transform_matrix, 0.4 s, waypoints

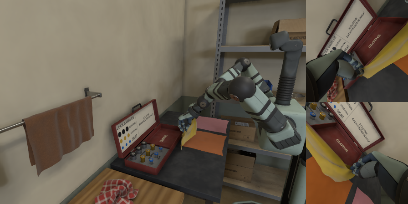R 505 -54 158, 0 0 -100, 100 1 0, 0, tips 9 37 103, 18 41 105, 3 57 104, -11 43 102. L 510 139 156, 0 1 -100, -100 0 0, 0, tips 11 -28 103, 17 -38 104, 4 -43 104, -11 -39 103. Base. Camera 268 1049 616, 41 -86 -30, -90 -43 -2
right matrix: -0.008 1.000 0.001 0.505 1.000 0.008 0.000 -0.054 0.000 0.001 -1.000 0.158; gripper: 0.000; thumb: 0.009 0.037 0.103; index: 0.018 0.041 0.105; middle: 0.003 0.057 0.104; ring: -0.011 0.043 0.102
left matrix: -0.001 -1.000 0.002 0.510 -1.000 0.001 0.007 0.139 -0.007 -0.002 -1.000 0.156; gripper: 0.000; thumb: 0.011 -0.028 0.103; index: 0.017 -0.038 0.104; middle: 0.004 -0.043 0.104; ring: -0.011 -0.039 0.103
base: 0.000 0.000 0.000

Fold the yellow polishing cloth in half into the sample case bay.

right matrix: -0.002 1.000 0.010 0.540 1.000 0.002 0.004 -0.062 0.004 0.010 -1.000 0.152; thumb: 0.015 0.056 0.094; index: 0.016 0.026 0.098; middle: 0.003 0.054 0.103
left matrix: 0.000 -1.000 0.014 0.545 -1.000 0.000 0.004 0.131 -0.004 -0.014 -1.000 0.149; thumb: 0.015 -0.054 0.092; index: 0.015 -0.023 0.096; middle: 0.004 -0.039 0.101; ring: -0.010 -0.038 0.102
